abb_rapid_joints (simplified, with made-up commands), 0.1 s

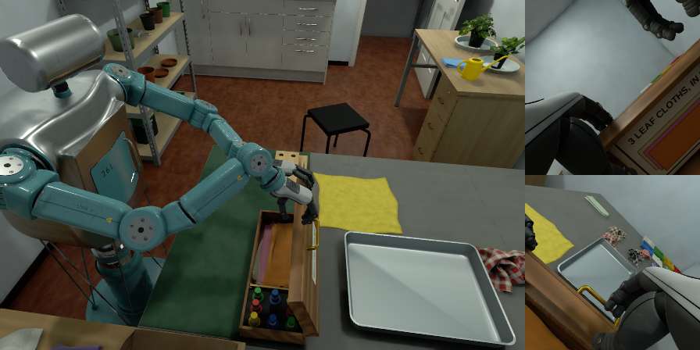R joints 77 7 -45 64 27 -84 35, 677 -93 271, 1 0 -100, 100 0 1, 34, tips 15 23 124, 21 71 126, 4 72 125. L joints 63 23 -68 85 -8 -52 73, 685 82 206, 59 -7 -80, -80 8 -60, 57, tips 15 -10 124, 21 -82 125, 4 -83 125. Torso joints 308. Base. Camera 666 -685 927, -10 75 -66, 99 13 0
T_ROB_R: MoveAbsJ [76.8,6.9,-45.1,63.5,26.9,-84.2,35.3], v10, fine, tool0;
T_ROB_R: g_MoveTo 33.7;
T_ROB_R: Set_thumb [14.9,22.6,124.4];
T_ROB_R: Set_index [21.2,70.9,125.8];
T_ROB_R: Set_middle [3.8,71.7,125.4];
T_ROB_L: MoveAbsJ [62.7,22.9,-68.2,85.0,-8.2,-52.1,72.6], v10, fine, tool0;
T_ROB_L: g_MoveTo 57.5;
T_ROB_L: Set_thumb [15.2,-10.3,124.1];
T_ROB_L: Set_index [21.1,-82.2,124.5];
T_ROB_L: Set_middle [4.2,-83.4,125.2];
Set_torso [307.9];
Set_base [0.0,0.0,0.0];

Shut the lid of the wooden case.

T_ROB_R: g_MoveTo 34.3;
T_ROB_R: Set_thumb [15.1,21.9,124.4];
T_ROB_R: Set_middle [3.9,71.7,125.4];
T_ROB_L: MoveAbsJ [60.4,23.9,-67.8,88.0,-11.9,-52.9,74.4], v150, fine, tool0;
T_ROB_L: g_MoveTo 57.2;
T_ROB_L: Set_thumb [15.3,-10.4,124.1];
T_ROB_L: Set_index [21.1,-83.2,125.5];
T_ROB_L: Set_middle [4.3,-83.5,125.2];
